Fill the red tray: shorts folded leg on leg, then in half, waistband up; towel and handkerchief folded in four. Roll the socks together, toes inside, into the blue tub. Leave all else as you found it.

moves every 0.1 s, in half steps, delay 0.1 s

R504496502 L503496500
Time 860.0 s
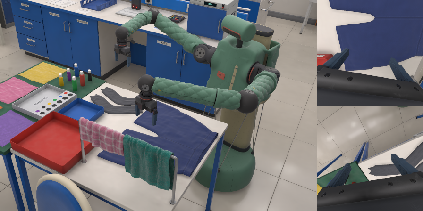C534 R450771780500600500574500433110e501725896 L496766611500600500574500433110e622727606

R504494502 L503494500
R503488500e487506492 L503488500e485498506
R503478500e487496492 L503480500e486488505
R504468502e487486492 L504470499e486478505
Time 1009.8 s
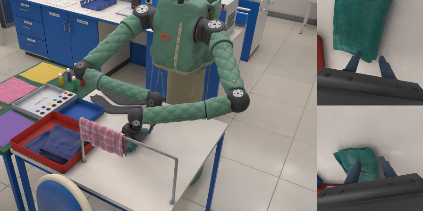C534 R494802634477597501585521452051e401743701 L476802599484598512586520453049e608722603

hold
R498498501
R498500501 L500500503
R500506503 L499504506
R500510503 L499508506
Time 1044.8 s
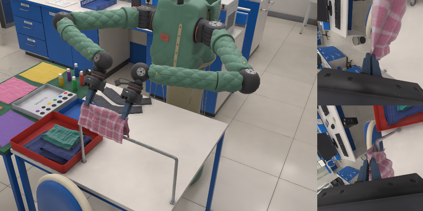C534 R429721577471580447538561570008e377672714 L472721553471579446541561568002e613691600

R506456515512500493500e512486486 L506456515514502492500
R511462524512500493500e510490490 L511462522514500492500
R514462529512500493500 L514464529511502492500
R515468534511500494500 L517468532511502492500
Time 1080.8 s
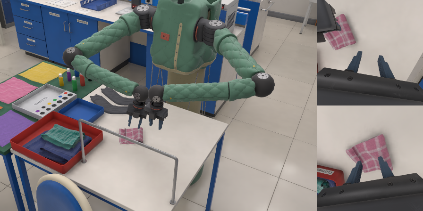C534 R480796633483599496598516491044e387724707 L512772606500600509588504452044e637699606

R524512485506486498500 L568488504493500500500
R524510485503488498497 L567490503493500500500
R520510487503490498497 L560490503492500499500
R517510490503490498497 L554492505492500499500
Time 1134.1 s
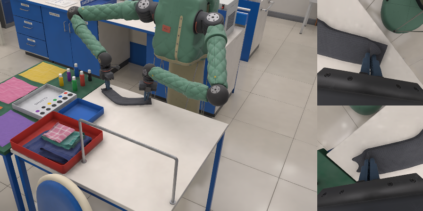C534 R427807752506600493563491423002e360714857 L493806721491600499599509511004e592740640

R500496503498500501510 L506498501500500500508
R498496507 L510498503
R496498508499500498516 L511498502500500503520e506494498
R496498508 L512498503
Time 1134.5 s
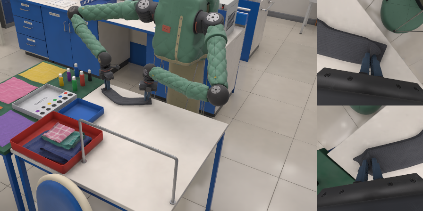C534 R426807753506600492563490423025e361713859 L494807721491600499599509511024e593740640

R496498508499500498512 L514498502500500503512
R494496509 L514498502
R494496512497502500509 L514498502500500503508
R496498511 L512498503
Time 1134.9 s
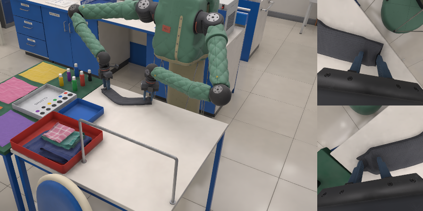C534 R424807755507599491562489423046e361711863 L497807721489599499599511511044e596740639

R496498508499500498504 L512498503500500503504
R498498504 L508498501
R498498504 L507498500
L506498501
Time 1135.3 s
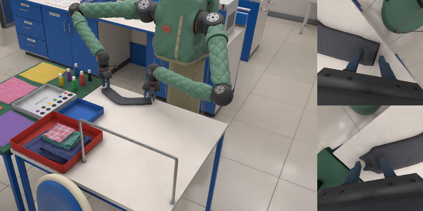C534 R423807756508599491562488423050e362710865 L498807722488599499599512511048e598740640

hold
hold
hold
R504498499 L500500500
R506500498
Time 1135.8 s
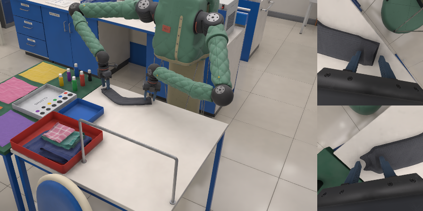C534 R423807756508599491562488423050e362710865 L498807722488599499599512511048e598740640

R506502498 L498502501
R505502496 L498502501
R506500495 L500502500
R506500495 L500502500
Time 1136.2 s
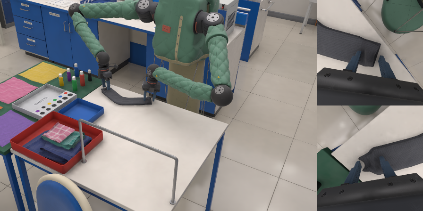C534 R424808755508599491562488423050e361711863 L497808722488599499599512511048e598741640

R508500497 L500502500
R506500498 L500502500
L500500500
R503498500
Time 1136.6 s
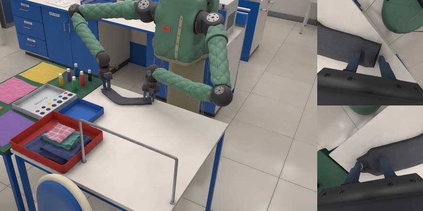C534 R425808754508599491562488423050e361712862 L497808721488599499599512511048e598741640

R503498500
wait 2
R503498500 L501500502
R503502500 L501502502
R503502500 L503502500
R503502500 L503502500
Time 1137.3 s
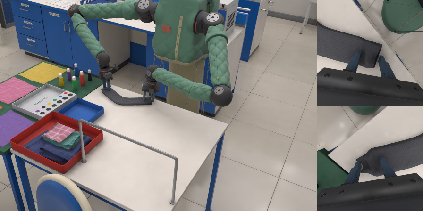C534 R425809754508599491562488423050e361712862 L497809722488599499599512511048e598742640

L501504502
L501504502
hold
R503502500497500500494 L501502502501500502495
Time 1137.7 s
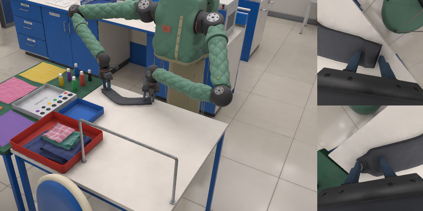C534 R425809754507599491563489423050e361712861 L497809721488599499599512511048e597742640

R503502498 L498502501
R505502496498500501489 L498502501500500503489
L497502500
R506500498499500498494 L498500501500500500495
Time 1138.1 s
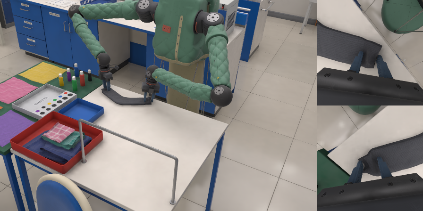C534 R425809754507599491563489423039e361713861 L497809721488599499599512511037e597742640

R505500496 L496500501
R505500496500500500494 L496500501500500503493
R506500498498500501500
R508500497498500501493 L498500501500500500494
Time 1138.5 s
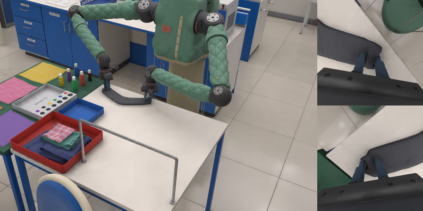C534 R426809753507599491562488423028e361713860 L495809721488599499599512511026e597742640

hold
R505500496500500500494 L498502501500500500495
R505500496 L498502501
R505500496500500500495 L498502501500500500494
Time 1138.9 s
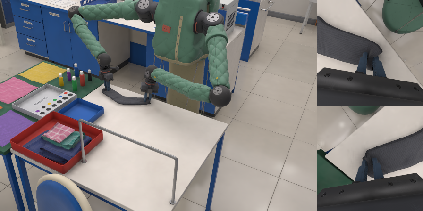C534 R426809753507599491562488423015e361714859 L495809721488599499599512511016e596742640

R505502496 L497502500
R505502496500500500496 L499502498500500500495
R505500496 L499502498
hold
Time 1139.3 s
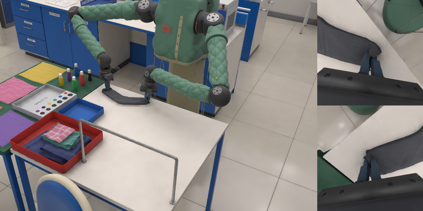C534 R427809752507599491562488423006e361714858 L494809721488599499599512511007e595742640

R505502496 L497502500
hold
R504500499
hold
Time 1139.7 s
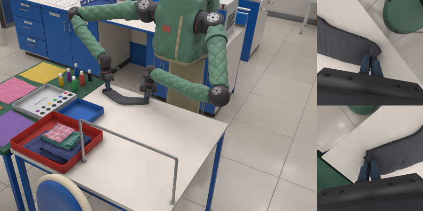C534 R427809751507599491562488423006e361715858 L493809721488599499599512511007e594742640

hold
R503502500
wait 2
R503494500 L503494500
R503484500 L503484500
R504470499 L506472498
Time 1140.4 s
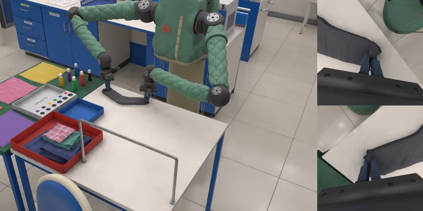C534 R427808751508599491562488423006e361714858 L493808721488599499599512511007e594742640

R506458498497498500500 L509462496500502500500
R511450494497500500500 L513452488500504500500e510464487
R517446490500502500500 L517446480500508500500e518452484
R522448483 L519448468500510500500
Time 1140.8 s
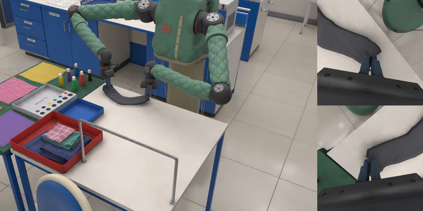C534 R430797749508599490562487423006e360712858 L496797718488599499599512507007e597735638

R523452478500504500500 L523452461500508500500
R525458477 L521458455500508500500
R527466475500504500500 L521468455500510500500
R525478477500506500500 L517478455500512500500
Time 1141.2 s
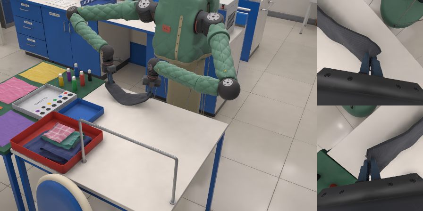C534 R434790745508599490560487421006e359713852 L499790709488599500599512501007e607726635

R524484475500510500500 L515484454500514500500
R524488475500510500500 L514488452500514500500e538466497
R525490474500510500500 L513490450500516500500
R526490471500510500500 L512490446499516498500
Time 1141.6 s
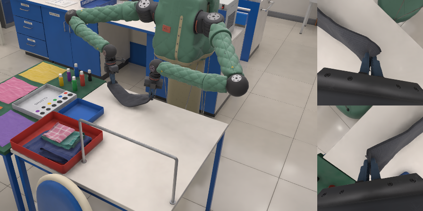C534 R439787739507599490554487417006e358717843 L502788698488599502599512490007e616719635

R526490471498512501500e498516447 L511490444500514500500
R526490471498512501500 L510490443500514500500
R527490470500510500500 L509492441498516501500
R526492468500510500500 L506492438498516501500
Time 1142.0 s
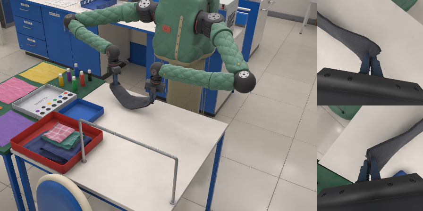C534 R444786731506599489546487412006e358721833 L503786684488599503597512477007e624714635

R525492467500510500500 L505492436500516500500
R527492465500512500500 L505492436500516500500e521480502
R527492465500512500500 L504494438500514500500e516482501
R526494468500510500500 L502494436498514501500e508484501
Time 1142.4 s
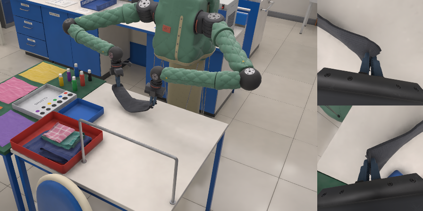C534 R449785725505599488540487409006e359725821 L503785672489599504594512468006e629710636

R527496465500510500500 L501494437498516501500
R527496465500510500500 L499496438500516500500
R525496467498510501500 L498496440500514500500
R522496466498512501500 L495496439499514498500
